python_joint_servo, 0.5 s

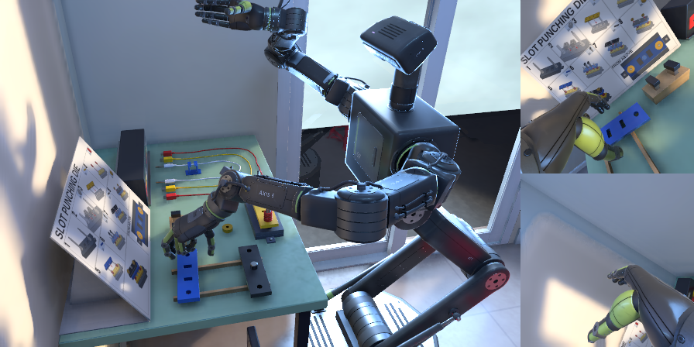R joints 116 53 -61 123 -144 89 -24, 469 -206 564, 85 50 17, 51 -86 2, 96, tips 15 -12 123, 21 106 124, 4 106 125, -13 107 122, -28 104 102. L joints 106 37 -112 95 67 -54 63, 591 146 80, 4 -2 -100, -99 11 -4, 75, tips 14 -2 124, 24 -91 126, 6 -91 125, -10 -40 66, -21 -40 59. Torso joints 306. Camera 608 1001 815, -18 -83 -52, -98 21 0
right.servo_j([2.017, 0.918, -1.058, 2.140, -2.513, 1.547, -0.416])
right.gripper.move(0.096)
right.move_thumb(0.015, -0.012, 0.123)
right.move_index(0.021, 0.106, 0.124)
right.move_middle(0.004, 0.106, 0.125)
right.move_ring(-0.013, 0.107, 0.122)
right.move_little(-0.028, 0.104, 0.102)
left.servo_j([1.854, 0.653, -1.947, 1.658, 1.174, -0.936, 1.098])
left.gripper.move(0.075)
left.move_thumb(0.014, -0.002, 0.124)
left.move_index(0.024, -0.091, 0.126)
left.move_middle(0.006, -0.091, 0.125)
left.move_ring(-0.010, -0.040, 0.066)
left.move_little(-0.021, -0.040, 0.059)
torso.move(0.306)

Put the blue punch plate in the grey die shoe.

right.servo_j([2.017, 0.920, -1.057, 2.142, -2.511, 1.546, -0.417])
left.servo_j([1.800, 0.607, -1.954, 1.551, 1.192, -0.941, 1.087])
left.move_thumb(0.015, -0.001, 0.124)
left.move_ring(-0.010, -0.040, 0.065)
